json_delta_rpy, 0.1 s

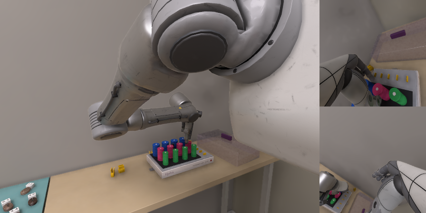R 485 -181 530, 0 0 -100, 100 0 0, 104, tips 9 -10 133, 25 112 135, 7 113 135, -11 113 131. L 592 -108 115, 1 0 -100, -68 73 0, 24, tips 14 -22 134, 17 -79 136, 7 -46 76, -11 -45 67. Base. Camera -109 379 466, 88 -42 -21, -43 -90 -2

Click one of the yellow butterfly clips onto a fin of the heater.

{"left": {"position": {"x": 2.4, "y": 3.7, "z": 14.9}, "rotation": {"roll": 0.4, "pitch": -0.7, "yaw": -3.4}, "grip": 0.22}}
